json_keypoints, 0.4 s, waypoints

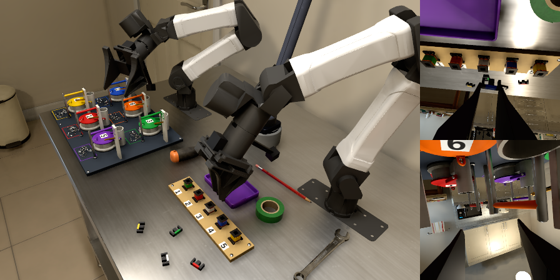R 286 -327 109, 89 33 -32, -37 93 -6, 75. L 291 148 63, 57 -12 -81, 24 97 3, 25. Camera 635 533 556, -52 -63 -57, -78 63 1
{"right": {"points": [179.5, -366.4, 147.3, 303.5, -370.9, 112.0, 268.7, -282.7, 106.3]}, "left": {"points": [222.1, 162.7, 160.3, 296.3, 170.3, 63.6, 285.5, 126.6, 62.4]}}

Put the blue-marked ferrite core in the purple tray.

{"left": {"points": [170.5, 134.9, 162.4, 241.0, 124.7, 63.7, 221.7, 88.4, 62.2]}}
